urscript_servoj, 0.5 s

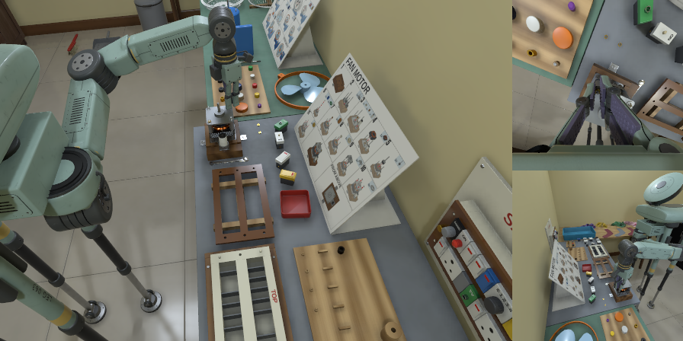R joints -94 105 77 91 75 102 -25, 584 381 130, 0 1 -100, 42 -91 -1, 7. Torso joints 553. Base. Camera 571 -477 770, 6 66 -75, 99 -14 -4
servoj([-1.6482, 1.8338, 1.3499, 1.5956, 1.3026, 1.7785, -0.4417])
rq_move(240)
set_torso([0.553])
set_base([0.000, 0.000, 0.0000])

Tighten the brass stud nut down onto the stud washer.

servoj([-1.6497, 1.8266, 1.3383, 1.6161, 1.3023, 1.7849, 0.6582])
rq_move(245)
set_base([0.000, 0.000, -0.0001])
